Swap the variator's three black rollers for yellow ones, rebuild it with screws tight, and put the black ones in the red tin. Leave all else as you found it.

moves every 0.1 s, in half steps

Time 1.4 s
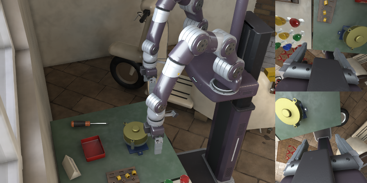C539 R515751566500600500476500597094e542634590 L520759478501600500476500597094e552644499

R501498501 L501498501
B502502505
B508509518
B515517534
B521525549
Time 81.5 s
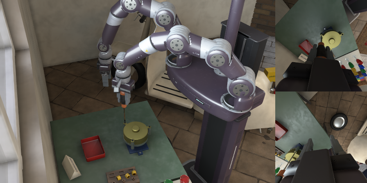C539 R460762590500600500512500599060e496644586 L486749534501600500589500454030e542655519

hold
L504498498500500500500
hold
L503498500
L504500501
L504504501
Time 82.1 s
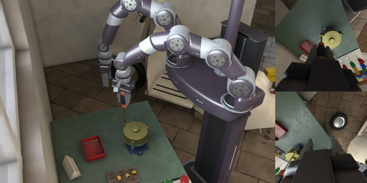C539 R460762590500600500512500599060e496644586 L486750534501600500588500453030e542655519

L503508500
L503508500501496501500
L503504500500472500500
L503502500500442500500
L504502498500414500500
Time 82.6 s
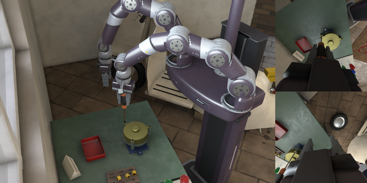C539 R460762590500600500512500599060e496644586 L486751534500600500598500482030e541656519

L503502497501392499500
L503502497501384499500
L504502498500384500500
L506502497500384500500
L506502497500382500500
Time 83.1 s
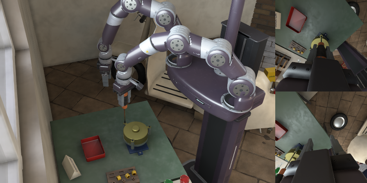C539 R460762590500600500512500599060e496644586 L487751534499600501562500579030e542655519

L504502498500382500500
L504502498501384499500
L506502500501384499500
L506502500499384499500
L506502500499382499500
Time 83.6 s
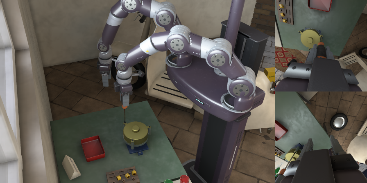C539 R460762590500600500512500599060e496644586 L487751534499600500457500590030e542655519

L506502500501382499500
L506502500501384499500
L506502500501384499500
L506502500500384497500
L506502503500384497500
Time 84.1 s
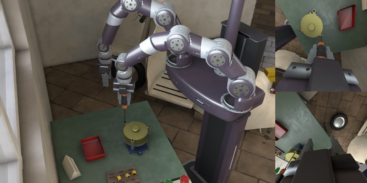C539 R460762590500600500512500599060e496644586 L487751535500600500400500502030e542655519

L506502503500382497500
L504502501501382499500
L504502501501384499500
L504502501501392499500
L504502501501432499500
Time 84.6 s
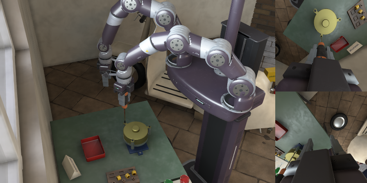C539 R460762590500600500512500599060e496644586 L487751535500600499447499415030e542655519

hold
hold
hold
L506494500
L506486500501504499500
L506486500501528499500
